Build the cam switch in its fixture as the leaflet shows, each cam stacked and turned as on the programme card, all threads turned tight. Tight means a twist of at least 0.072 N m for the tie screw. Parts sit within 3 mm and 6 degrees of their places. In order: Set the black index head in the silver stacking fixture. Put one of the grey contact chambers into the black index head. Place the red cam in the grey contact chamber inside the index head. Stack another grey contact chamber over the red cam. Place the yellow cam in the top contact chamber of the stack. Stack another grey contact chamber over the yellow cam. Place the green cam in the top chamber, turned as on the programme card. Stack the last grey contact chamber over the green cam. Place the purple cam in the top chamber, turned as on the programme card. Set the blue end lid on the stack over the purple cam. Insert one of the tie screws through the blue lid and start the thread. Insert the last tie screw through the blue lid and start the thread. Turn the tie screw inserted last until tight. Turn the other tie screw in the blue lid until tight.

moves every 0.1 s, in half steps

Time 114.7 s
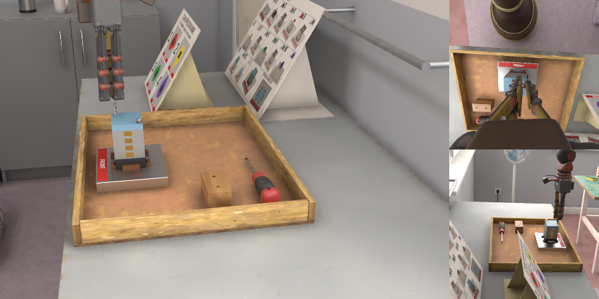C523 R447581516500600500471500596007e398421489

R496528498
R497526497
R497520497
R497514497
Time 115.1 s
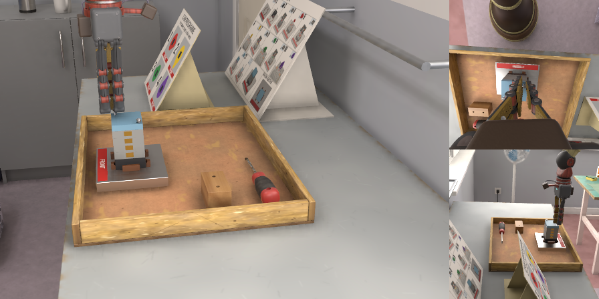C523 R447586515500600500471500596007e402425490

R497508497
Re528502513
R496500498
hold
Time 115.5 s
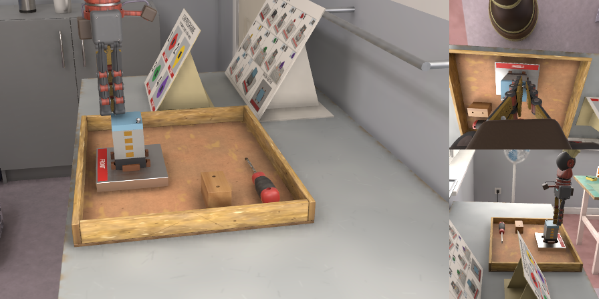C523 R447587515501600500471500596007e403425491

hold
R497500500501546501500
R497500503501592501500
R497500503500618500500
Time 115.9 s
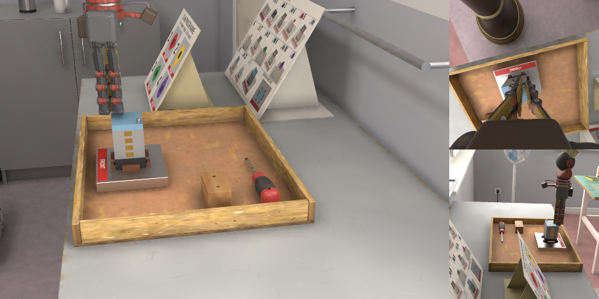C523 R447587516500600500511500599007e403425491

R498500504500620500500
R500500503500620500500
R500500503500620500500
R501500501500620500500
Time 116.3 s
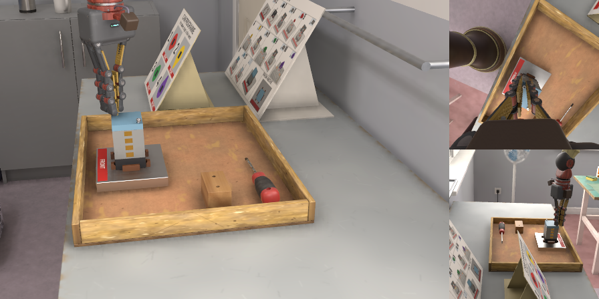C523 R448587517501600500581500559007e403426492

R503500500500620500500
R501500499500620500500
R503500497500620500500
R502500496500620500500
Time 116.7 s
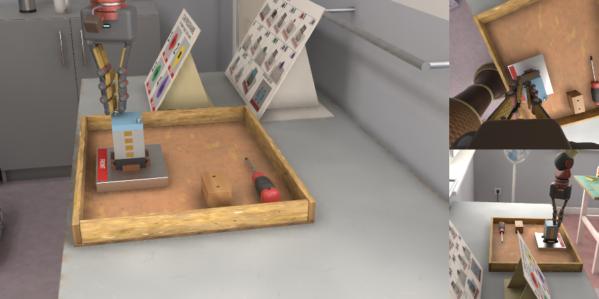C523 R449587517500600500598500479007e404426492

R503500495500620500500
R502500493500620500500
R501500492500620500500
R501500492500620500500
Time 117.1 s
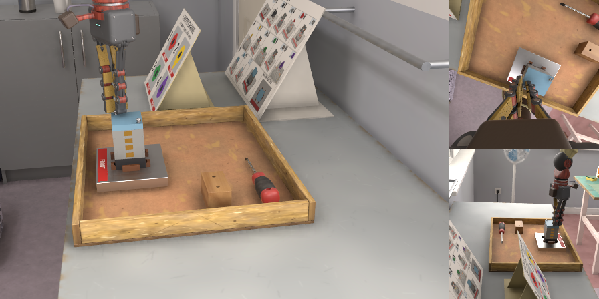C523 R450587517500600500550500413007e404426492

R498500491500620500500
R496500490500620500500
R495500491500620500500
R495500491500620500500
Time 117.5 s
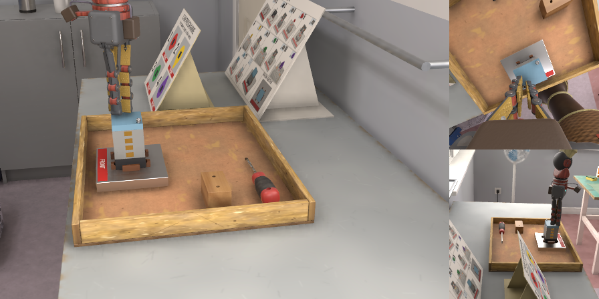C523 R450587515500600500469500405007e404426491

R492500491500620500500
R491500492500620500500
R492500494500620500500
R490500495500620500500
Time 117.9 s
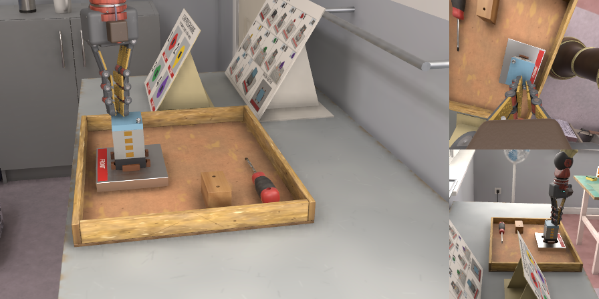C523 R449587514500600500409501459007e404426490

R490500495500620500500
R489500496500620500500
R490500498500620500500
R490500501500620500500
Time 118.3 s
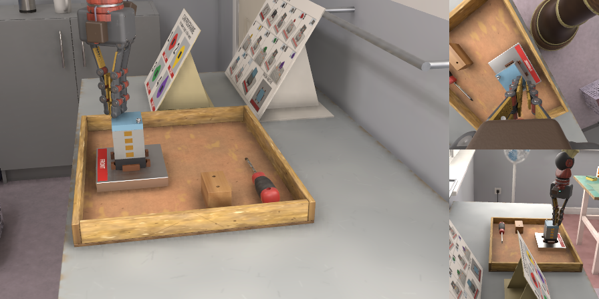C523 R448587514501600500409500540007e403426490

R490500501500614500500
R493500501500574500500
R496500498501530501500
hold
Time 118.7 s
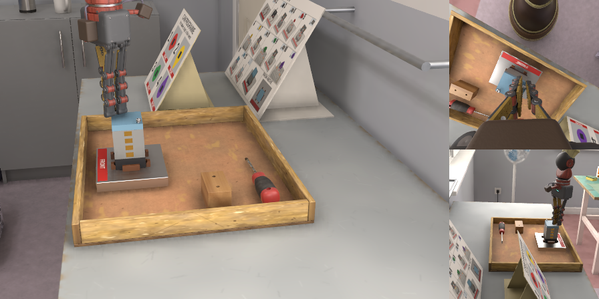C523 R447587515500600500434500575007e403426491

hold
R496500498500498500510
R495500497500492500508
R496500496500480500500
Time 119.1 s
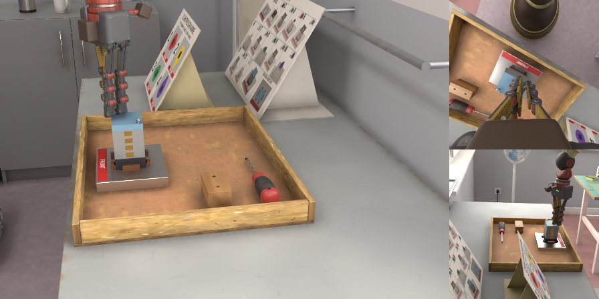C523 R447587515501600500431500572008e403426491

R499498496499462501500
R500498494499428501500
R502496496500396500500
R503494495501380499500
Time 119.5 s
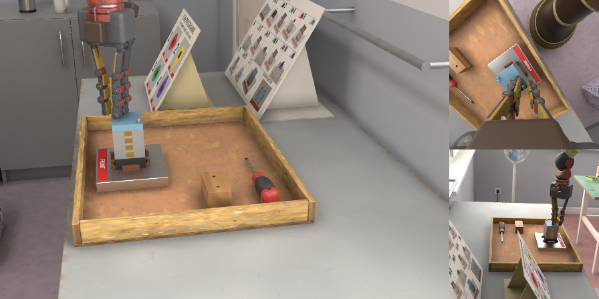C523 R448587514500600500403500525016e403426490

R504494496500376500500
R504496499500376500500
R504498502501376501500
R504498502501376501500
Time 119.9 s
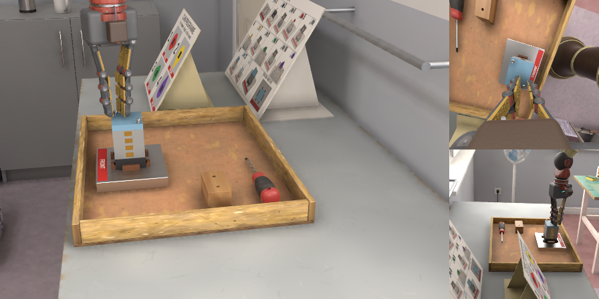C523 R449587515500600500419500442016e404426490

R503496503500376500500
R501496504501376499500
R498496504500376500500
R498496504500376500500
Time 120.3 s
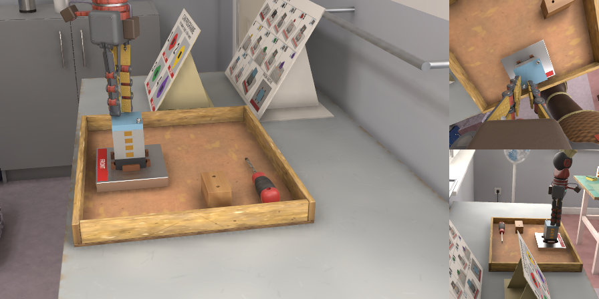C523 R450587516500600500493500400016e404427491

R498496504500376500500
R497498503500376500500
R494498502500376500500
R493498504501376499500
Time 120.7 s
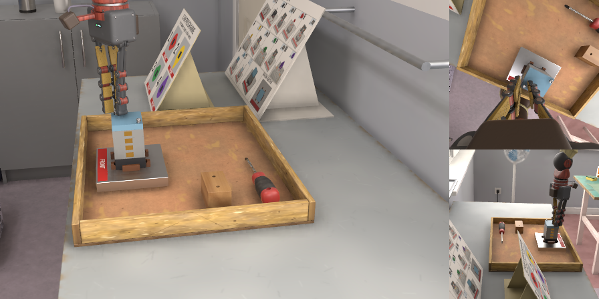C523 R449587517500600500572500430016e404427492

R491496502503376500500
R492496499500376500500
R493496498500376500500
R492496497500376500500
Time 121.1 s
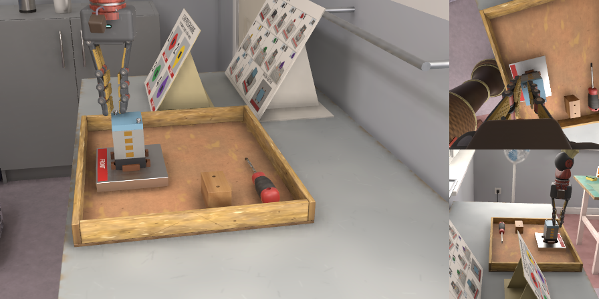C523 R448587517500600500599500510016e403426492

R492496497500376500500
R493496495500376500500
R493496495501376499500
R493496493501376499500
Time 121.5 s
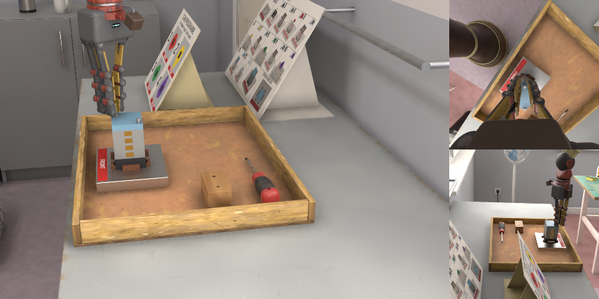C523 R447587517500600500556500583016e403426491

R495496491500376500500
R498498491500376500500
R499498493500384500500
R498498494500424500500
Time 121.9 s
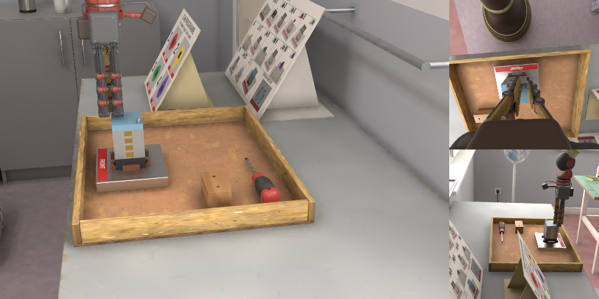C523 R447587515500600500477500597016e402426491

hold
hold
hold
R499498499500502500485
R499498499500508500500
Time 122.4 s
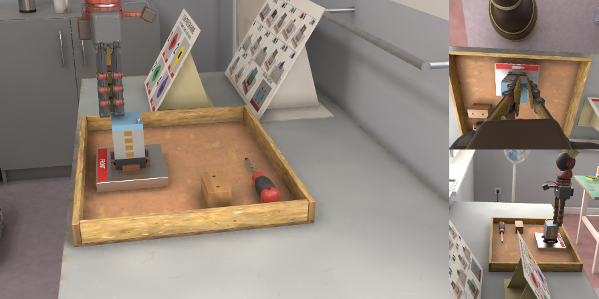C523 R447587515500600500472500596016e402426491

R499498499501522499500
R500496500501540499500
R499496501500572500500
R498496504500602500500
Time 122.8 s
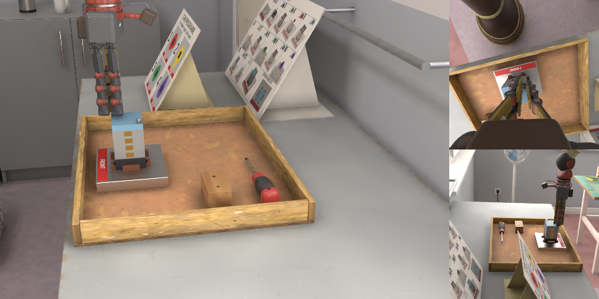C523 R447587516500600500510500600009e402426491

R498498504500620500500
R500496503500624500500
R501496501500624500500
R501496501500624500500
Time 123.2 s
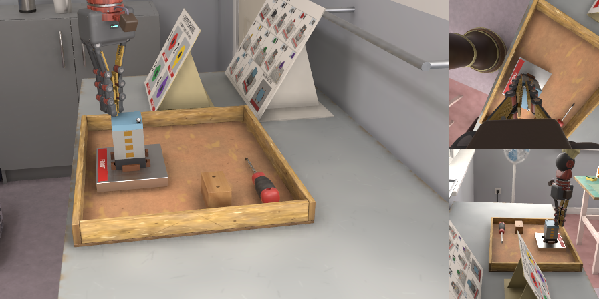C523 R448587517500600500582500557008e403426492

R503496500500624500500
R504496499500624500500
R504496496500624500500
R504496496500624500500
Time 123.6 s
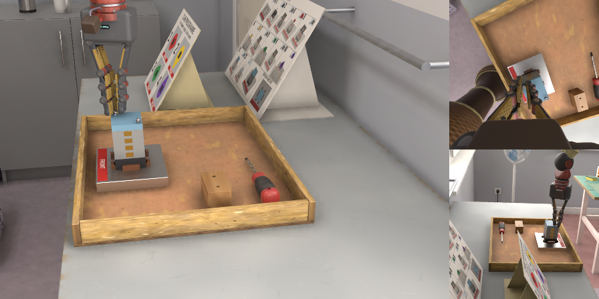C523 R449587517500600500596500473007e403427492

R503496495500624500500
R503496495500626500500
R502496493500626500500
R501496492500624500500
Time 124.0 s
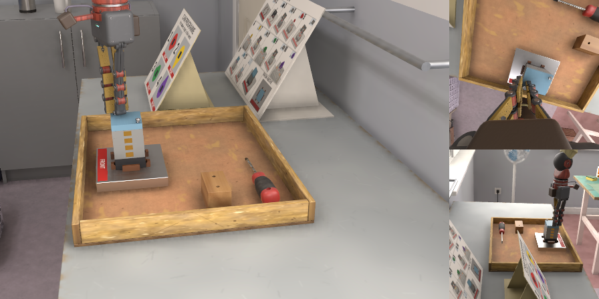C523 R450587516500600500541500409007e404427491

R498496491500624500500
R498496491500624500500
R496496493500624500500
R495498491501624501500
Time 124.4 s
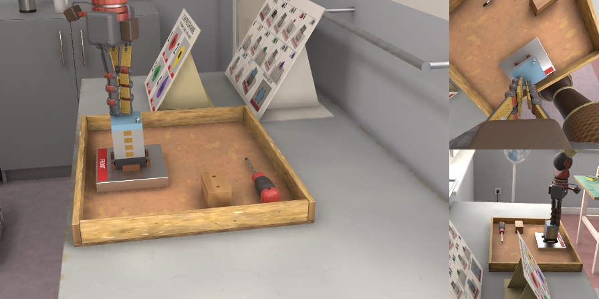C523 R450587515501600500456500410007e404427490

R493498493500624500500
R492496494500624500500
R490496495499624501500
R490496498500624500500
